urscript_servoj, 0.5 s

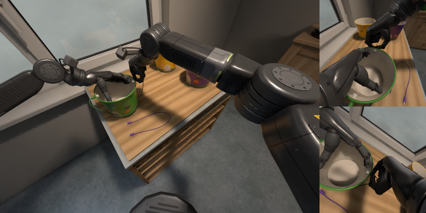R joints 111 -5 -83 56 86 -60 20, 622 187 129, -11 10 -99, 70 71 -1, 0, tips 17 38 106, 19 54 110, 7 46 62, -10 43 56, -22 42 50. L joints 92 72 -70 105 106 -51 24, 548 244 120, -14 -56 -81, -97 24 0, 96, tips 12 14 120, 20 -121 114, 5 -119 116, -12 -122 111, -28 -116 94. Torso joints 106. Base. Head 9 34. Camera 229 15 461, 61 12 -78, 14 -99 -4
servoj([1.9306, -0.0897, -1.4558, 0.9836, 1.4966, -1.0416, 0.3481]) # right
rq_move(255) # right
set_thumb([0.017, 0.038, 0.106]) # right
set_index([0.019, 0.054, 0.110]) # right
set_middle([0.007, 0.046, 0.062]) # right
set_ring([-0.010, 0.043, 0.056]) # right
set_little([-0.022, 0.042, 0.050]) # right
servoj([1.6105, 1.2647, -1.2251, 1.8355, 1.8566, -0.8821, 0.4200]) # left
rq_move(0) # left
set_thumb([0.012, 0.014, 0.120]) # left
set_index([0.020, -0.121, 0.114]) # left
set_middle([0.005, -0.119, 0.116]) # left
set_ring([-0.012, -0.122, 0.111]) # left
set_little([-0.028, -0.116, 0.094]) # left
set_torso([0.106])
set_base([0.000, 0.000, 0.0000])
set_head([0.1486, 0.6010])

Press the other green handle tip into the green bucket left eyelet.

servoj([1.9367, -0.1053, -1.4661, 1.0031, 1.4873, -1.0395, 0.3845]) # right
set_thumb([0.022, 0.063, 0.087]) # right
set_index([0.025, 0.030, 0.089]) # right
set_little([-0.022, 0.043, 0.050]) # right
servoj([1.6091, 1.2645, -1.2280, 1.8372, 1.8504, -0.8794, 0.4279]) # left
set_thumb([0.015, 0.031, 0.112]) # left
set_index([0.021, -0.123, 0.112]) # left
set_middle([0.004, -0.125, 0.113]) # left
set_ring([-0.013, -0.126, 0.110]) # left
set_little([-0.030, -0.121, 0.088]) # left
set_base([0.000, 0.000, 0.0002])
